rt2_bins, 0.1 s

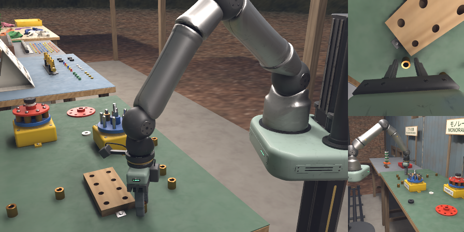R 496 300 19, 0 0 -100, -11 -99 0, 44. Base. Camera 434 1013 527, -3 -94 -35, -100 3 0

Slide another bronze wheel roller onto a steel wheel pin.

0 128 128 128 130 126 128 246 128 128 128
